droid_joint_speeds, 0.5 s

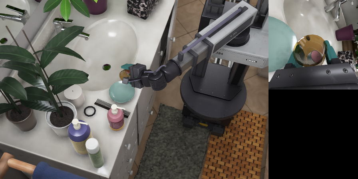R joints 30 65 65 -65 -79 18, 457 -426 72, -28 -86 -42, -49 -25 84, 53. Torso joints 460. Base. Camera 1242 -103 1257, -51 -19 -84, -31 95 -2

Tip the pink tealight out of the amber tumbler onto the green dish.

[-0.01, 0.003, 0.003, -0.03, -0.04, -0.07, 0.49, -0.016, 0.000, 0.000, 0.000]
